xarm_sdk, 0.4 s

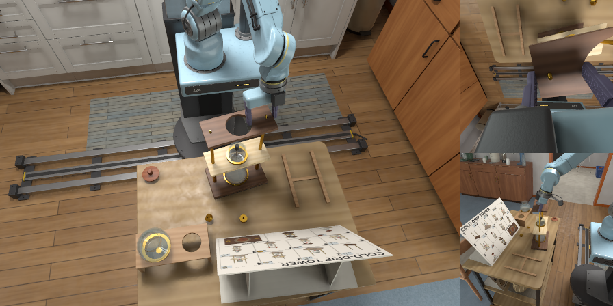R 506 151 1057, 25 5 -97, 17 -99 -1, 63. Base. Camera 1001 -48 1742, -49 8 -87, 15 99 0
arm.set_servo_cartesian([506.2, 150.6, 1057.3, -179.6, -14.6, 9.8])
arm.set_gripper_position(745)
base.move(0.0, 0.0, 0.0)

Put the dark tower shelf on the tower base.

arm.set_servo_cartesian([506.5, 149.8, 1054.1, -179.7, -14.6, 9.8])
arm.set_gripper_position(850)
